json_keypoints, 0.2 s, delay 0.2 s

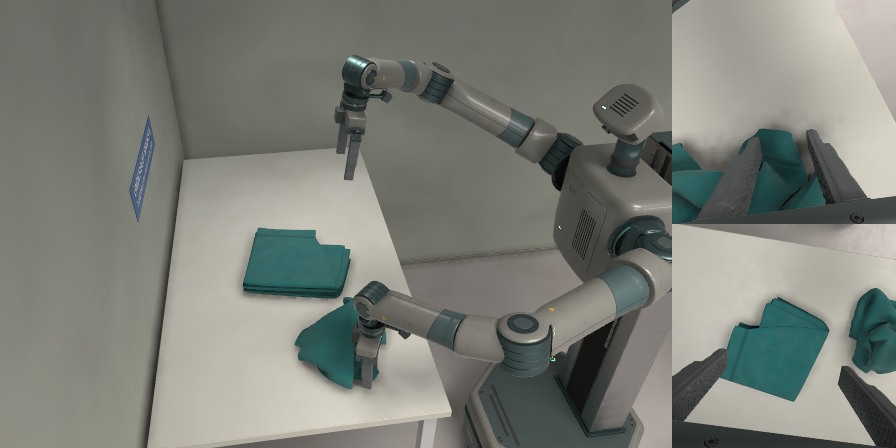R 712 -239 1180, 14 0 -99, 0 100 0, 128. L 715 195 819, 0 0 -100, 40 91 0, 52. Base. Camera 926 1119 2007, -11 -79 -60, -99 14 -1
{"right": {"points": [694.9, -238.8, 1298.8, 711.9, -313.1, 1180.2, 711.6, -165.1, 1179.9]}, "left": {"points": [715.0, 195.8, 938.6, 729.4, 228.2, 818.4, 700.3, 162.3, 818.8]}, "base": [0.0, 0.0, 0.000]}

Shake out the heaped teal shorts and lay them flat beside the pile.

{"right": {"points": [694.9, -238.7, 1298.8, 711.9, -313.0, 1180.2, 711.5, -165.0, 1179.7]}, "left": {"points": [715.0, 196.0, 929.5, 729.4, 228.7, 809.4, 700.3, 162.8, 809.6]}}
